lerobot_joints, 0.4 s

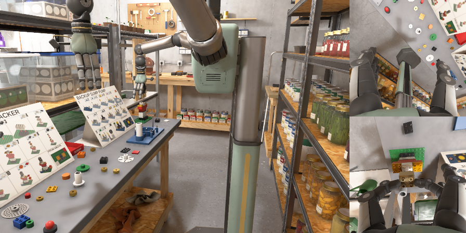R joints 117 66 -136 72 -74 16 16, 498 -598 184, -1 0 -100, 20 98 0, 25, tips 0 -23 129, 23 78 145, 0 19 131, -23 78 145. L joints 155 52 -143 107 -84 34 -108, 464 386 398, 0 0 -100, 54 -84 0, 126, tips 0 76 145, 23 -74 147, 0 -74 147, -23 -74 147. Torso joints 812. Base. Camera 111 1192 502, 8 -96 -25, -100 -9 1
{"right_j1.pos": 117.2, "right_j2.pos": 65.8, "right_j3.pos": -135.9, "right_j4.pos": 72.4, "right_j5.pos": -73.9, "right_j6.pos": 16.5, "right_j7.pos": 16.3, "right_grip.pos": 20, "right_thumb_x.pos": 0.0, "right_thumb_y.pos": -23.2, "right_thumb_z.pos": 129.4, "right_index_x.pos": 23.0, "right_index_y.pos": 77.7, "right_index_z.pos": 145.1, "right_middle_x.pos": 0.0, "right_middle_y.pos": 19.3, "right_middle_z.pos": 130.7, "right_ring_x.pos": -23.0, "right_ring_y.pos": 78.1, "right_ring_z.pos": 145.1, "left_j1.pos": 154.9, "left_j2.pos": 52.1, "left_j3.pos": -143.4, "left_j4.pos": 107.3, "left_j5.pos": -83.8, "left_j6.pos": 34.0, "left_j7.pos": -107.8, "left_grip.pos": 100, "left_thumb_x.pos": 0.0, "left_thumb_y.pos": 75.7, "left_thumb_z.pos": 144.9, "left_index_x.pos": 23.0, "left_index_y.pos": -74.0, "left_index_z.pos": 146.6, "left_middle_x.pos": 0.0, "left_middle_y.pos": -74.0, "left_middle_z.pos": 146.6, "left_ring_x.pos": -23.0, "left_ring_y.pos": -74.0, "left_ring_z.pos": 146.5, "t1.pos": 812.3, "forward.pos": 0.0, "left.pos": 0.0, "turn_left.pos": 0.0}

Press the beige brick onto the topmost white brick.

{"right_j1.pos": 114.2, "right_j2.pos": 66.6, "right_j3.pos": -132.8, "right_j4.pos": 72.1, "right_j5.pos": -73.8, "right_j6.pos": 15.1, "right_j7.pos": 16.0, "right_grip.pos": 8, "right_thumb_x.pos": 0.0, "right_thumb_y.pos": -14.4, "right_thumb_z.pos": 125.1, "right_index_x.pos": 23.0, "right_index_y.pos": 78.3, "right_index_z.pos": 144.3, "right_middle_x.pos": 0.0, "right_middle_y.pos": 6.3, "right_middle_z.pos": 124.6, "right_ring_x.pos": -23.0, "right_ring_y.pos": 78.1, "right_ring_z.pos": 145.2, "left_j1.pos": 154.9, "left_j2.pos": 52.1, "left_j3.pos": -143.4, "left_j4.pos": 107.3, "left_j5.pos": -83.8, "left_j6.pos": 34.0, "left_j7.pos": -107.9, "left_grip.pos": 100, "left_thumb_x.pos": 0.0, "left_thumb_y.pos": 75.7, "left_thumb_z.pos": 144.9, "left_index_x.pos": 23.0, "left_index_y.pos": -74.0, "left_index_z.pos": 146.6, "left_middle_x.pos": 0.0, "left_middle_y.pos": -74.0, "left_middle_z.pos": 146.5, "left_ring_x.pos": -23.0, "left_ring_y.pos": -74.1, "left_ring_z.pos": 146.5, "t1.pos": 812.1, "forward.pos": 0.0, "left.pos": 0.0, "turn_left.pos": 0.0}
